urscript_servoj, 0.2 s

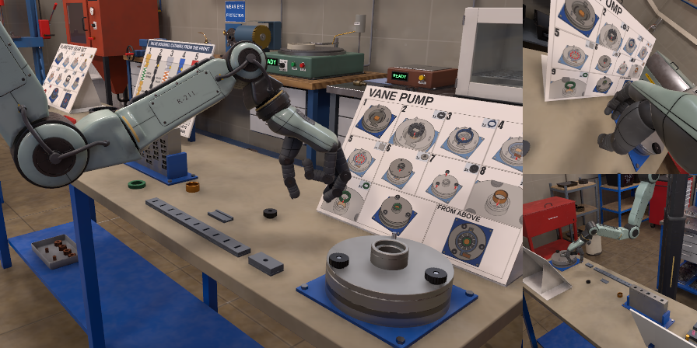R joints -39 17 97 -22 -84 33, 580 320 106, 0 -1 -100, 100 3 0, 42, tips 19 25 149, 31 87 150, 8 87 150, -14 49 80. Torso joints 693. Base. Camera 622 -575 430, -14 94 -31, 99 15 0
servoj([-0.6721, 0.2964, 1.6985, -0.3817, -1.4624, 0.5773])
rq_move(162)
set_thumb([0.019, 0.025, 0.149])
set_index([0.031, 0.087, 0.150])
set_middle([0.008, 0.087, 0.150])
set_ring([-0.014, 0.049, 0.080])
set_torso([0.693])
set_base([0.000, 0.000, 0.0000])

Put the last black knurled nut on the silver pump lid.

servoj([-0.7109, 0.2675, 1.7190, -0.3137, -1.4140, 0.4828])
set_thumb([0.019, 0.026, 0.149])
set_index([0.030, 0.086, 0.150])
